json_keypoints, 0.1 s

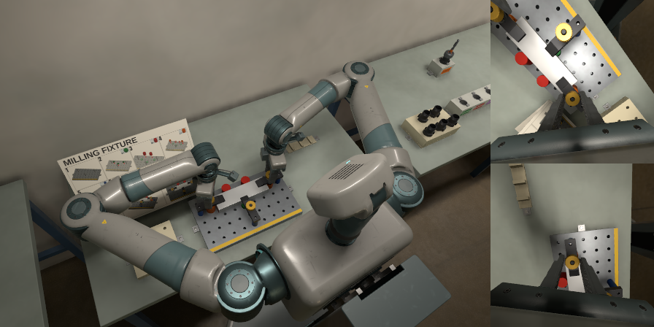R 417 -98 102, 0 0 -100, -94 34 0, 40. L 438 141 102, 0 0 -100, -80 60 0, 40. Base. Camera -58 341 1136, 45 -31 -83, -51 -86 4
{"right": {"points": [417.8, -98.1, 221.9, 445.5, -108.3, 101.7, 389.0, -87.7, 102.0]}, "left": {"points": [437.5, 140.6, 221.8, 413.8, 158.7, 101.8, 461.8, 122.3, 101.9]}, "base": [0.0, 0.0, 0.000]}

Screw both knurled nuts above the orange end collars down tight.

{"right": {"points": [417.5, -97.7, 222.0, 446.5, -106.3, 102.0, 388.5, -90.6, 102.0]}, "left": {"points": [437.3, 141.1, 222.1, 412.0, 157.0, 102.1, 463.1, 125.2, 102.2]}, "base": [0.0, -0.1, 0.000]}
